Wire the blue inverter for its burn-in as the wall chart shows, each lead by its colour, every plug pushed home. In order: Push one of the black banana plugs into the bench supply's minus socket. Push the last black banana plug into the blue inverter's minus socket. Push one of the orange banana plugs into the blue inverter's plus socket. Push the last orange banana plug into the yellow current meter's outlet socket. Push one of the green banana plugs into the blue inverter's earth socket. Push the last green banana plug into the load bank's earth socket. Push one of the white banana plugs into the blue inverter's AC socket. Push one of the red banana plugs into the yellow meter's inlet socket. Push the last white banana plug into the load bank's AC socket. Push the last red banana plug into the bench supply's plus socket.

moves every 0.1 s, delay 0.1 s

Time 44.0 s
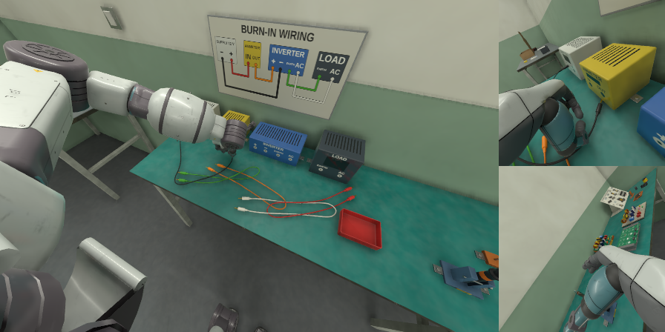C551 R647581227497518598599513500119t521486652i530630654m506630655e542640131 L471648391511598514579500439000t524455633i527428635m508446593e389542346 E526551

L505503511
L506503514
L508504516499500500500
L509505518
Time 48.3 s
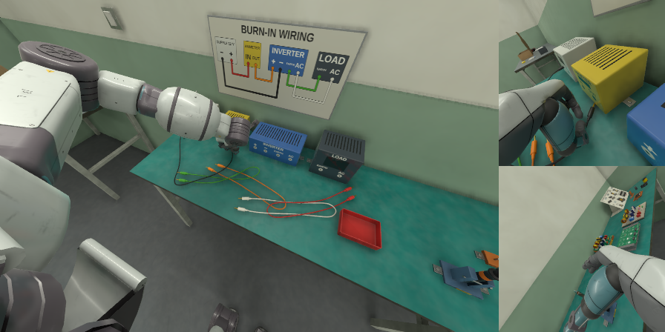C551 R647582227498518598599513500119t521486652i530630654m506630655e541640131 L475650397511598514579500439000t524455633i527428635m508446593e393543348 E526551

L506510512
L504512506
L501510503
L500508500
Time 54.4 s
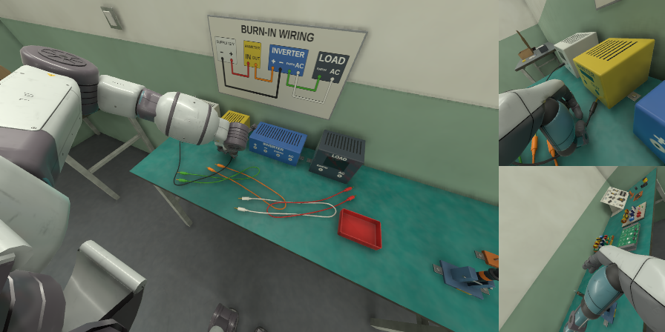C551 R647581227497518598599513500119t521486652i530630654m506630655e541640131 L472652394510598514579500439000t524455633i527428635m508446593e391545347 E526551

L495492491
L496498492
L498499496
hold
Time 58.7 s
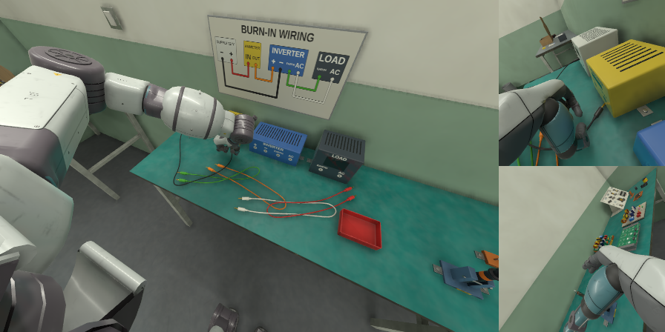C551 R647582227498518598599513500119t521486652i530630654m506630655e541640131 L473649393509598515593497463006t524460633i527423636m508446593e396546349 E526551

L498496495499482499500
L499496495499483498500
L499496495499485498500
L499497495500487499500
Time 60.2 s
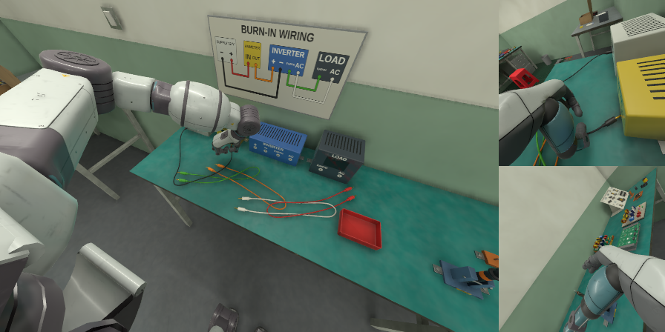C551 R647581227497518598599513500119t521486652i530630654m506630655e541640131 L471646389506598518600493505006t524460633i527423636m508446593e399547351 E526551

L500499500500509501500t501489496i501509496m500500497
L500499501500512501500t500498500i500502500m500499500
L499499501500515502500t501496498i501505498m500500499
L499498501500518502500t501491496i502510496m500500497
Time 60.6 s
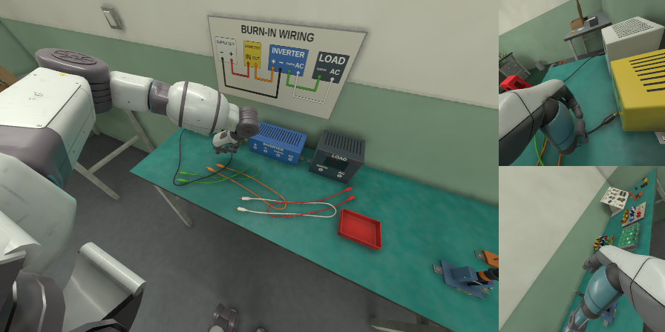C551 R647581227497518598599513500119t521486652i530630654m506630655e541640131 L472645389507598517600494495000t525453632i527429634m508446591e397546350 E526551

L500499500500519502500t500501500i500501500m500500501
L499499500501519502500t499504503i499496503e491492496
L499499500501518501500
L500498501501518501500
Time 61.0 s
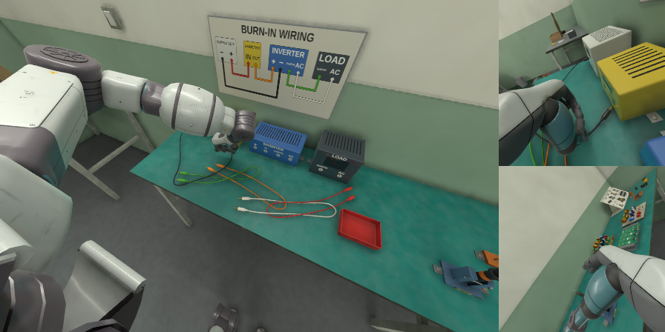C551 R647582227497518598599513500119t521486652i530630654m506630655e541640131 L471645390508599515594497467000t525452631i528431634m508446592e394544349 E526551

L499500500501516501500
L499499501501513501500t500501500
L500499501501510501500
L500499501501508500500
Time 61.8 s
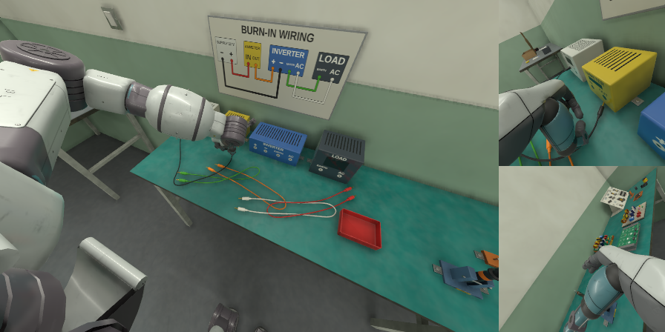C551 R648582227497518598599513500119t521486652i530630654m506630655e541641131 L471645390510599514580500439000t524455633i527428636m508445593e388542346 E526551

hold
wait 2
L502502504
L504505508
L506507511
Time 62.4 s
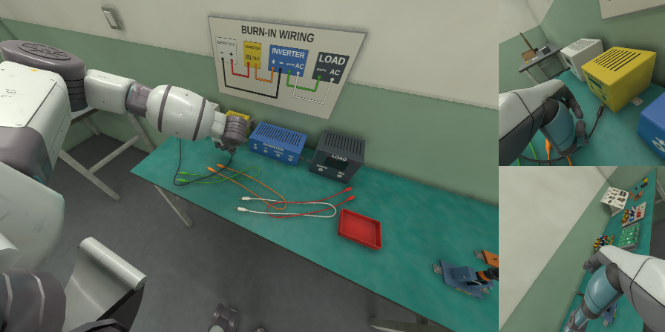C551 R648582227498518598599513500119t521486652i530630654m506630655e541641131 L472645391510599513580500439000t524455633i527428636m508445593e388542346 E526551

L507508513
L508509516501500500500
L508510518e514502507
L507512515
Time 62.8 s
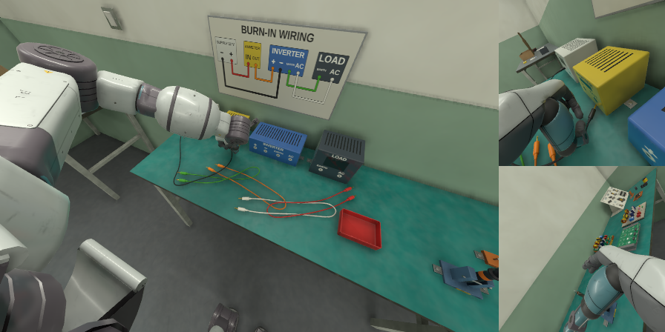C551 R647582227498518598599513500119t521486652i530630654m506630655e541641131 L475649397510599514580500439000t524455633i527428636m508445593e392544348 E526551

L505513511
L503513506
L501511503
L500507501
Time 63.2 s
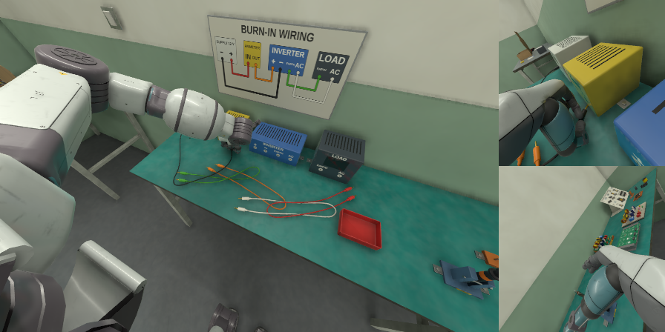C551 R647581227498518598599513500119t521486652i530630654m506630655e541640131 L476654401510598514580500439000t524455633i527429635m508445593e397545350 E526551

L500507499
L499506497i499498502
L497506494i499497502
L495506491i499496503
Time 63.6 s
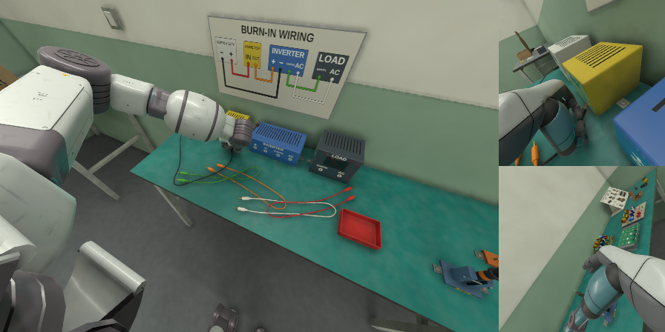C551 R647582227497518598599513500119t521486652i530630654m506630655e541640131 L476654401510598515580501439000t524455633i528431633m508445593e397546350 E526551

L493506488
L493505487i499495504
L493505487
L495504490
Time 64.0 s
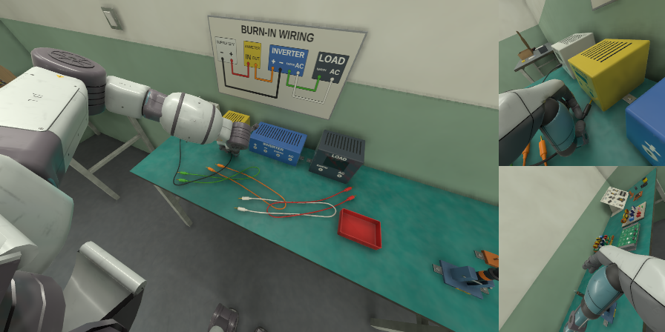C551 R647582227497518598599513500119t521486652i530630654m506630655e541640131 L474655397510598515579501439000t524455633i527428636m508445593e395546349 E526551

L497501493i499500500
Li500502499
L499499498
hold
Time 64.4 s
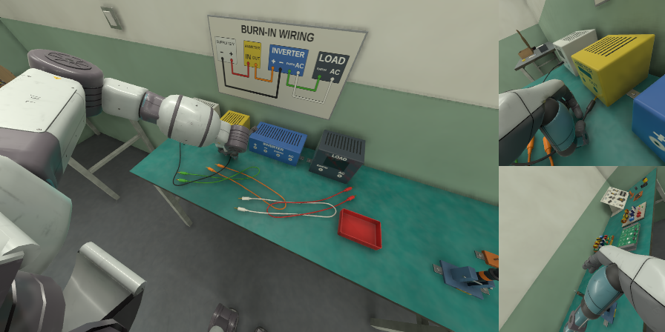C551 R647581227498518598599513500119t521486652i530630654m506630655e541640131 L473656394510598514579501439000t524456633i527427636m508445593e393547348 E526551

Li500501499
hold
hold
L500495500t500503500i500497500
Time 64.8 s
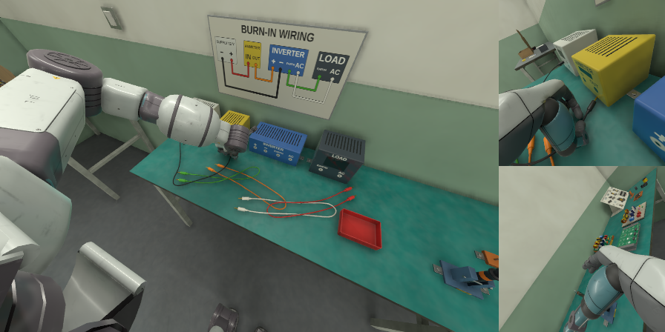C551 R647581227497518598599513500119t521486652i530630654m506630655e541640131 L473656394510598514579500439000t524456633i527428635m508445593e393547348 E526551

L500491500500499500500t500505500i500495500
L500491500500496500500e501494501
L500495500500492500500e506497503
L501496500500488500500i499499500e511500505
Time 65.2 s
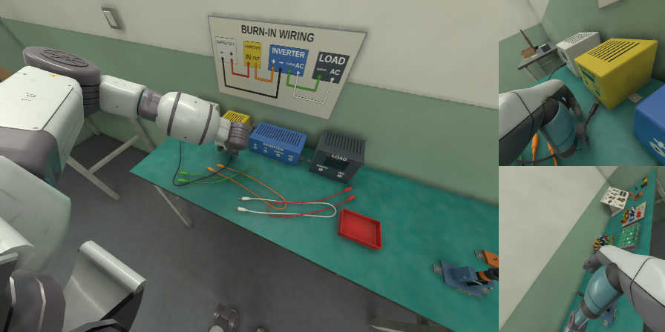C551 R647581227498518598599513500119t521486652i530630654m506630655e542641131 L473653394510598515582500442005t524460633i527423635m508445593e393546348 E526551

L500496500499485500500
L500495499499483500500
L500494499500482500500
L499496498500482500500
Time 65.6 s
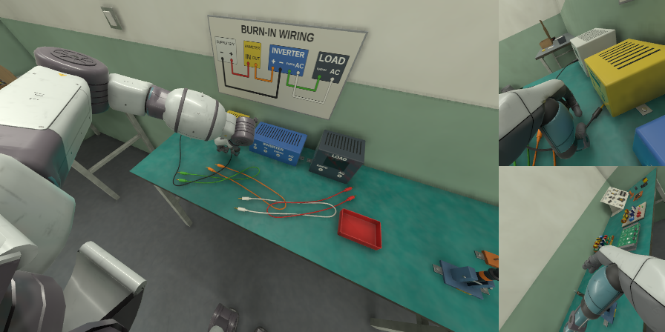C551 R647582227498518598599513500119t521486652i530630654m506630655e541640131 L473650394507598516592500462006t524461633i526423635m508445593e396546350 E526551

L498498498500482500500
L497499498500484500500
L498500497500487500500
L498500498499490501500
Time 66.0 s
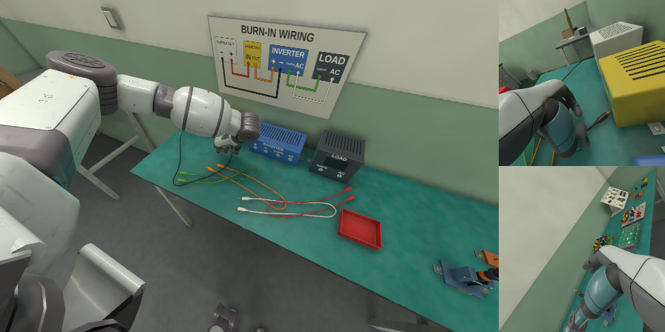C551 R647582227498518598599513500119t521486652i530630654m506630655e541640131 L472649393504598518599499485006t524461633i526423635m508445593e400548351 E526551

L498500498499493501500
L499500499500496500500
L500500500500498500500
L500500500500499500500
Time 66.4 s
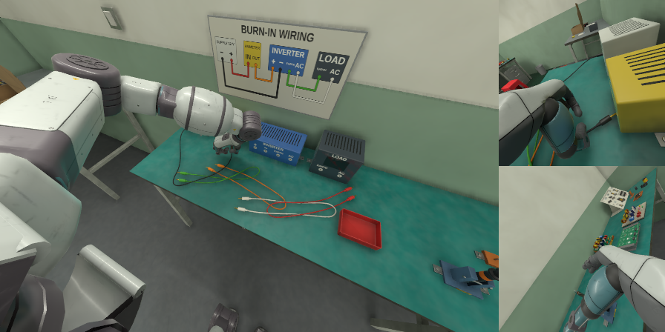C551 R647582227497518598599513500119t521486652i530630654m506630655e541640131 L471650392501598518600500495006t524461633i526423635m508445593e401549352 E526551

hold
hold
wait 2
L502501505500499500500
L503502511500498500500
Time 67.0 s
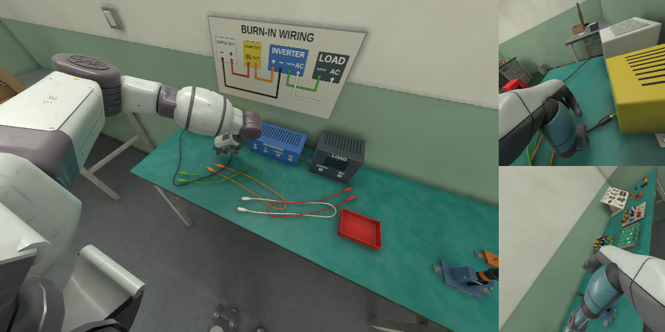C551 R647582227497518598599513500119t521486652i530630654m506630655e541640131 L471650392501598518600500495006t524461633i526423635m508445593e402549352 E526551

L505504516500498500500e513499505
L506506518500497500500
L507507519500497500500
L506507517500498500500
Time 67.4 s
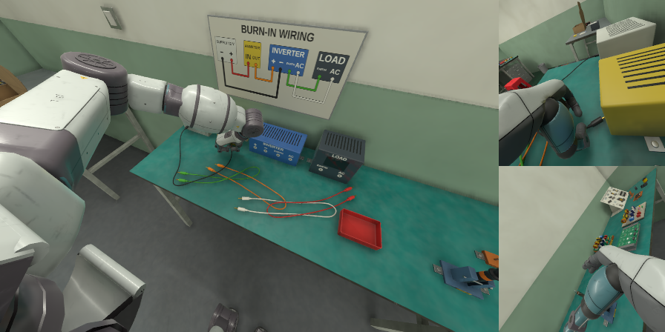C551 R647581227498518598599513500119t521486652i530630654m506630655e541640131 L473651398501598517600500499006t524461633i526423635m508445593e406549353 E526551

L504509512500499500500
L502510507
L501508502
L500505501
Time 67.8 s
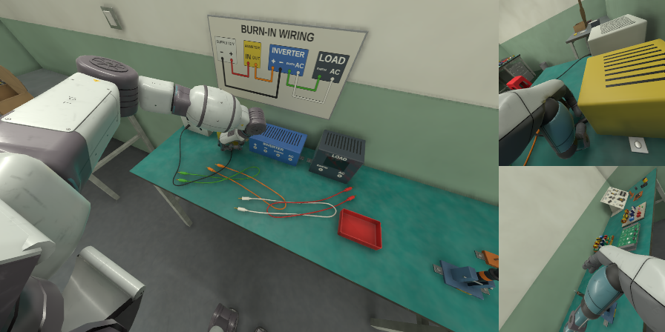C551 R647581227498518598599513500119t521486652i530630654m506630655e542640131 L474655403500599517600500501006t524461633i526423635m508445593e411552354 E526551

L500503500
hold
hold
hold
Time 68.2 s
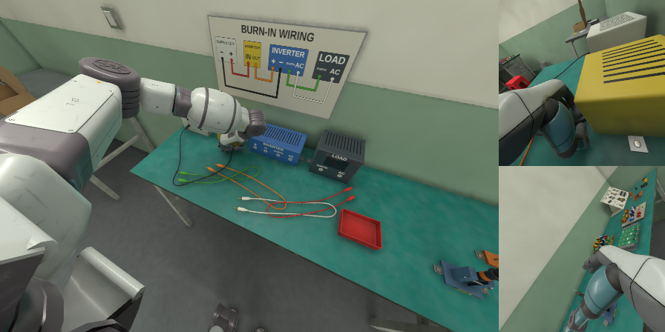C551 R647581227497518598599513500119t521486652i530630654m506630655e542640131 L474656403500599517600500501006t524461633i526423635m508445593e411552354 E526551

hold
hold
L500499500
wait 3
L500502500
L500503500
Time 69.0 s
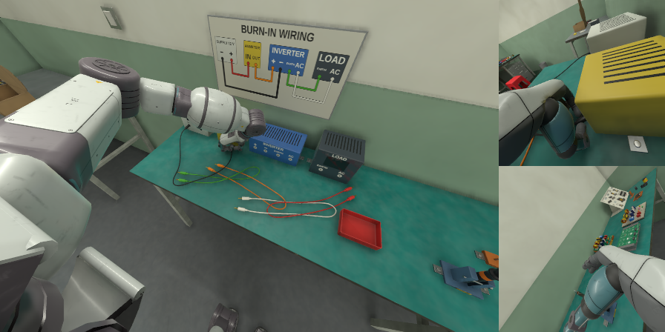C551 R647581227498518598599513500119t521486652i530630654m506630655e542640131 L475656403500599517600500501006t524461633i526423635m508445593e411552354 E526551

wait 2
L500502500
L500503501t500498500i500502500
Lt500495500i501505500
L500503500
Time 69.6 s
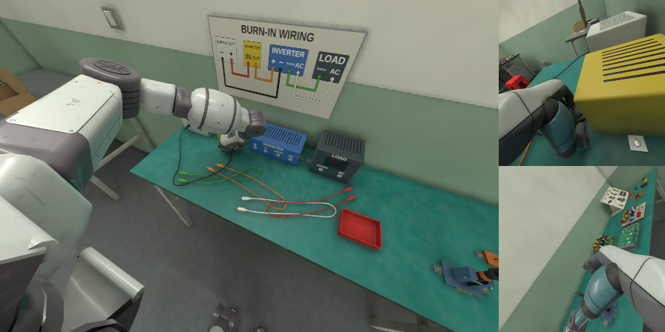C551 R647581227498518598599513500119t521486652i530630654m506630655e541640131 L475657404500598517600500501006t524460633i526423635m508445593e411553355 E526551

Li501505500
Lt500502500i499500500
Lt501494497i501507496m500500498
Lt502486493i503514492m500501496
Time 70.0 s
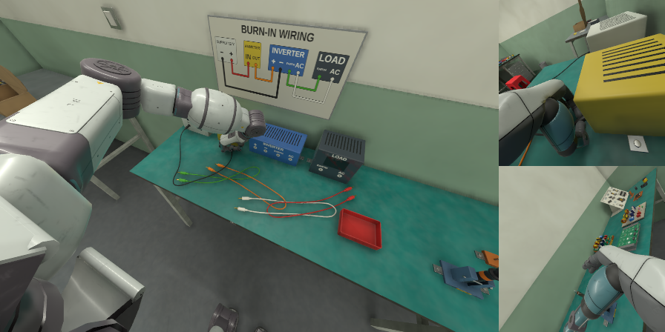C551 R647581227497518598599513500119t521486652i530630654m506630655e541640131 L475657404500598517600500501000t524457633i527427635m508445593e411553355 E526551

Lt503480490i504519489
Lm500500496
Lt502481491i503519490m500500496
Lm500500496
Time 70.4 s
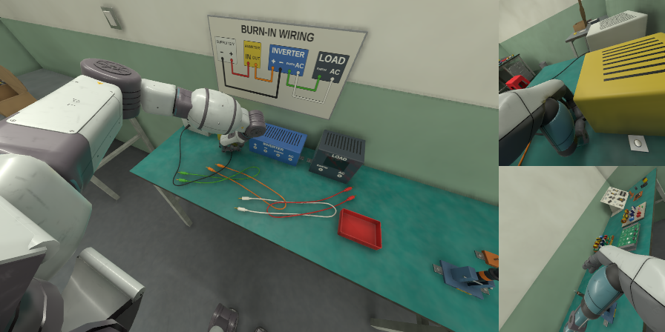C551 R647581227498518598599513500119t521486652i530630654m506630655e542640131 L474657403500598517600500501000t525454631i527429634m509446589e411553355 E526551

Lm500500496
Li504519489m500500496
L500498500
L500494500t503482490m500500496
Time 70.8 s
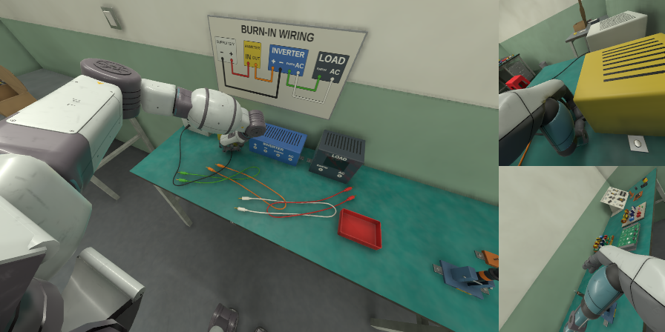C551 R647581227497518598599513500119t521486652i530630654m506630655e542640131 L475657404500598517600500501000t524454632i527429634m509446583e411553355 E526551

L501485500500501500500
L502477499500503500500
L506470494500505500500m500498498
L512467487500507500500
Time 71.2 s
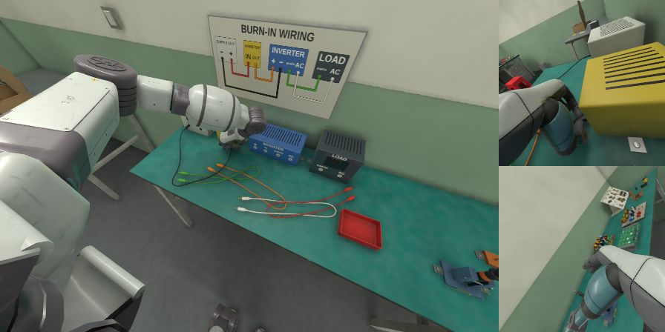C551 R647581227497518598599513500119t521486652i530630654m506630655e542640131 L475651403501598517600500499000t524454632i527429635m509446580e410550354 E526551

L521471478501509501500
L528478470501510501500e509488503
L533488465500510500500e516493505
L534495463500510500500e521497506
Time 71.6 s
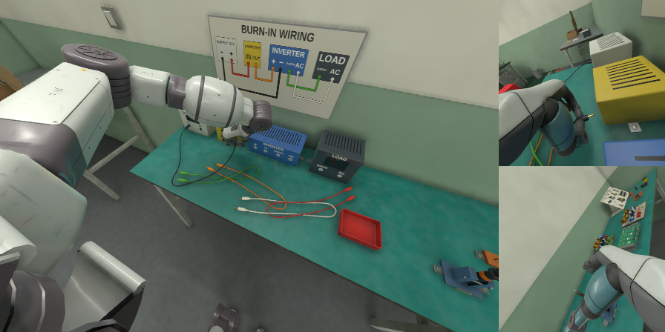C551 R647581227498518598599513500119t521486652i530630654m506630655e542640131 L483640395502598518599500487000t524454632i527429635m509444578e410545355 E526551

L533504462500510500500
L534506464500509500500
L529511468499508500500
L524512474500507500500
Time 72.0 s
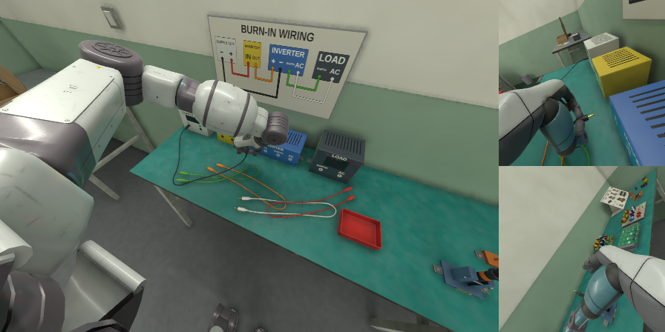C551 R647581227498518598599513500119t521486652i530630654m506630655e542640131 L497640379505598519596500473000t524454632i527429635m509444578e419545357 E526551

L517512481500505500500
L512510486500503500500
L507506492
L504503496499501499500
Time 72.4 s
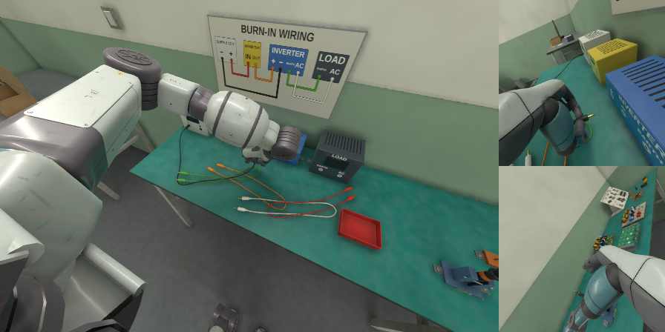C551 R647581227498518598599513500119t521486652i530630654m506630655e541640131 L505644371506598519594501466000t524454632i527429635m509444578e426549358 E526551

hold
hold
hold
hold
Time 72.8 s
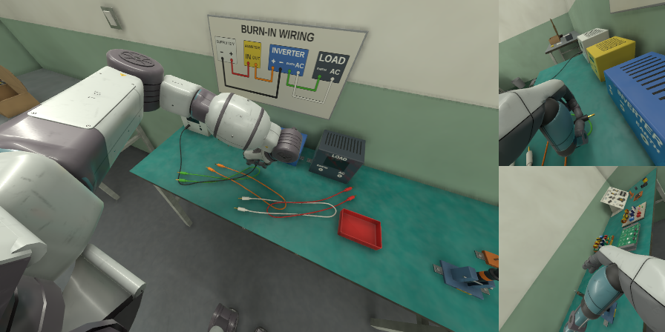C551 R647581227498518598599513500119t521486652i530630654m506630655e542640131 L506645370507598518594500465000t524454632i527429635m509444578e427549358 E526551

hold
L502502505
L505504511500501500500
L508506516500502501500
L510506520500503500500
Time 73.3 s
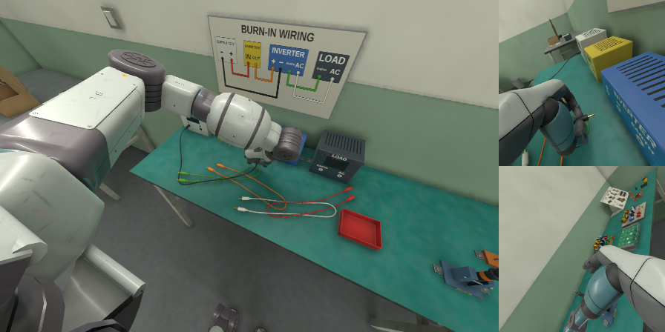C551 R647581227498518598599513500119t521486652i530630654m506630655e542640131 L508646373507598517593500464000t524454632i527429635m509444578e428550358 E526551

L510505521
L509503519501501500500
L507502514
L506501510
